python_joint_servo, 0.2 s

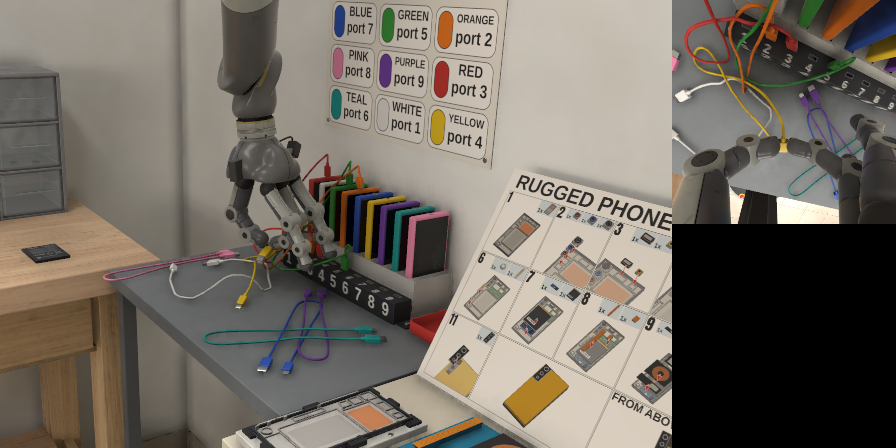R joints 45 72 54 97 116 -64 -26, 640 -89 88, 7 -10 -99, -2 -100 10, 7, tips 0 -17 158, 30 95 176, 0 13 161, -30 95 176. Torso joints 918. Base. Camera -263 -810 473, 80 53 -29, 56 -83 4
arm.servo_j([0.787, 1.252, 0.950, 1.694, 2.029, -1.121, -0.460])
arm.gripper.move(0.007)
arm.move_thumb(0.000, -0.017, 0.158)
arm.move_index(0.030, 0.095, 0.176)
arm.move_middle(0.000, 0.013, 0.161)
arm.move_ring(-0.030, 0.095, 0.176)
torso.move(0.918)
base.move(0.000, 0.000, 0.000)

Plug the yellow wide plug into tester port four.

arm.servo_j([0.816, 1.194, 0.927, 1.797, 1.822, -0.976, -0.288])
arm.gripper.move(0.000)
arm.move_thumb(0.000, -0.005, 0.151)
arm.move_index(0.030, 0.094, 0.176)
arm.move_middle(0.000, -0.006, 0.149)
